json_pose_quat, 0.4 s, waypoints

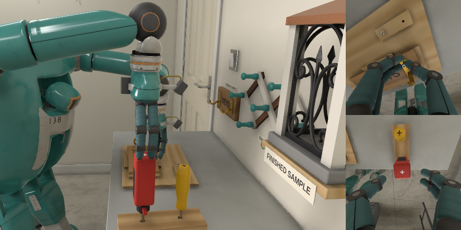R 553 -326 253, -1 -2 -100, 47 -88 1, 74, tips 0 -46 146, 12 45 146, -12 45 147. L 468 42 76, 1 2 -100, -10 -99 -2, 2, tips 0 12 145, 12 -7 146, -12 -9 147. Base. Camera 758 -889 471, -24 94 -25, 96 26 4
{"right": {"position": [0.553, -0.326, 0.253], "rotation": [0.006, 0.971, 0.241, -0.008], "gripper": 0.074, "thumb": [0.000, -0.046, 0.146], "index": [0.012, 0.045, 0.146], "middle": [-0.012, 0.045, 0.147]}, "left": {"position": [0.468, 0.042, 0.076], "rotation": [0.012, -0.999, 0.051, -0.002], "gripper": 0.002, "thumb": [0.000, 0.012, 0.145], "index": [0.012, -0.007, 0.146], "middle": [-0.012, -0.009, 0.147]}, "base": [0.000, 0.000, 0.000]}

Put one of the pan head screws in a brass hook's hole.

{"right": {"index": [0.012, 0.044, 0.147]}, "left": {"position": [0.453, 0.042, 0.061], "rotation": [0.012, -0.999, 0.051, 0.001], "gripper": 0.001, "thumb": [0.000, 0.011, 0.145], "middle": [-0.012, -0.007, 0.146]}}
